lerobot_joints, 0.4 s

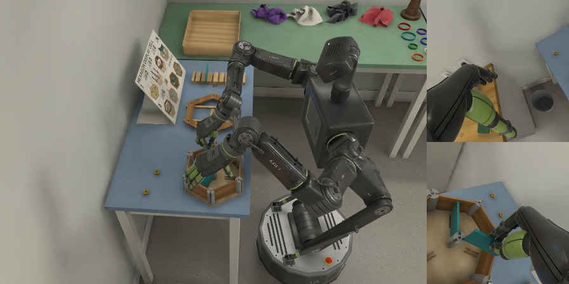R joints 102 26 -95 105 65 -73 67, 514 -22 1018, 4 -4 -100, 96 29 2, 2, tips 15 37 125, 25 54 127, 6 55 125, -10 43 56, -21 42 51. L joints 125 50 -81 73 87 -98 23, 523 341 1286, -1 0 -100, -100 0 1, 96, tips 15 12 123, 21 -106 124, 4 -106 125, -13 -107 122, -28 -104 102. Torso joints 403. Base. Camera 549 1027 2207, -4 -67 -75, -100 9 -3
{"right_j1.pos": 102.4, "right_j2.pos": 26.1, "right_j3.pos": -95.4, "right_j4.pos": 104.6, "right_j5.pos": 64.5, "right_j6.pos": -72.6, "right_j7.pos": 66.8, "right_grip.pos": 2, "right_thumb_x.pos": 15.4, "right_thumb_y.pos": 37.0, "right_thumb_z.pos": 125.2, "right_index_x.pos": 24.7, "right_index_y.pos": 53.7, "right_index_z.pos": 126.7, "right_middle_x.pos": 5.8, "right_middle_y.pos": 54.7, "right_middle_z.pos": 125.3, "right_ring_x.pos": -10.0, "right_ring_y.pos": 43.3, "right_ring_z.pos": 56.4, "right_little_x.pos": -21.3, "right_little_y.pos": 41.6, "right_little_z.pos": 51.5, "left_j1.pos": 125.3, "left_j2.pos": 49.7, "left_j3.pos": -81.0, "left_j4.pos": 72.6, "left_j5.pos": 86.7, "left_j6.pos": -97.6, "left_j7.pos": 22.6, "left_grip.pos": 100, "left_thumb_x.pos": 15.1, "left_thumb_y.pos": 12.0, "left_thumb_z.pos": 123.1, "left_index_x.pos": 21.1, "left_index_y.pos": -105.7, "left_index_z.pos": 124.2, "left_middle_x.pos": 4.0, "left_middle_y.pos": -106.2, "left_middle_z.pos": 125.3, "left_ring_x.pos": -12.5, "left_ring_y.pos": -106.9, "left_ring_z.pos": 121.5, "left_little_x.pos": -28.1, "left_little_y.pos": -104.4, "left_little_z.pos": 102.2, "t1.pos": 402.8, "forward.pos": 0.0, "left.pos": 0.0, "turn_left.pos": 0.0}

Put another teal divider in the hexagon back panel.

{"right_j1.pos": 101.7, "right_j2.pos": 25.5, "right_j3.pos": -96.0, "right_j4.pos": 105.2, "right_j5.pos": 62.3, "right_j6.pos": -73.5, "right_j7.pos": 70.0, "right_grip.pos": 0, "right_thumb_x.pos": 16.9, "right_thumb_y.pos": 45.3, "right_thumb_z.pos": 123.0, "right_index_x.pos": 23.9, "right_index_y.pos": 50.6, "right_index_z.pos": 126.0, "right_middle_x.pos": 6.3, "right_middle_y.pos": 51.8, "right_middle_z.pos": 124.2, "right_ring_x.pos": -10.2, "right_ring_y.pos": 43.0, "right_ring_z.pos": 56.0, "right_little_x.pos": -21.4, "right_little_y.pos": 41.2, "right_little_z.pos": 51.3, "left_j1.pos": 125.3, "left_j2.pos": 49.7, "left_j3.pos": -81.0, "left_j4.pos": 72.6, "left_j5.pos": 86.7, "left_j6.pos": -97.6, "left_j7.pos": 22.6, "left_grip.pos": 100, "left_thumb_x.pos": 15.1, "left_thumb_y.pos": 12.0, "left_thumb_z.pos": 123.1, "left_index_x.pos": 21.1, "left_index_y.pos": -105.7, "left_index_z.pos": 124.2, "left_middle_x.pos": 4.0, "left_middle_y.pos": -106.2, "left_middle_z.pos": 125.3, "left_ring_x.pos": -12.5, "left_ring_y.pos": -106.9, "left_ring_z.pos": 121.5, "left_little_x.pos": -28.1, "left_little_y.pos": -104.4, "left_little_z.pos": 102.2, "t1.pos": 402.8, "forward.pos": 0.0, "left.pos": 0.0, "turn_left.pos": 0.0}
